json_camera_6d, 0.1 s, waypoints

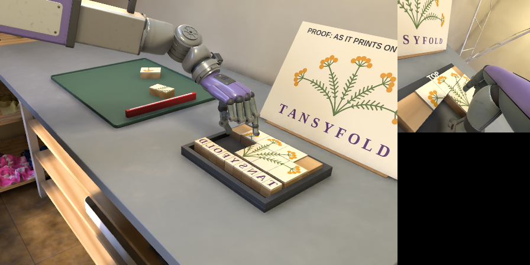R 96 -7 833, 19 94 29, 74 6 -67, 35, tips 15 10 122, 15 83 123, 7 36 86, -9 31 79, -18 32 70. Base. Camera 443, 2 -89 -46
{"arm": {"position": [0.096, -0.007, 0.833], "rotation": [0.650, -0.338, 0.681, 0.737, 0.061, -0.673], "gripper": 0.035, "thumb": [0.015, 0.010, 0.122], "index": [0.015, 0.083, 0.123], "middle": [0.007, 0.036, 0.086], "ring": [-0.009, 0.031, 0.079], "little": [-0.018, 0.032, 0.070]}, "base": [0.000, 0.000, 0.000]}

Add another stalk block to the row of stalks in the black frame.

{"arm": {"position": [0.041, -0.051, 0.915], "rotation": [0.271, -0.438, 0.857, 0.947, -0.039, -0.319], "gripper": 0.031, "thumb": [0.015, 0.013, 0.122], "index": [0.015, 0.081, 0.123], "middle": [0.007, 0.036, 0.086], "ring": [-0.009, 0.031, 0.078], "little": [-0.018, 0.033, 0.071]}, "base": [0.000, 0.000, -0.001]}
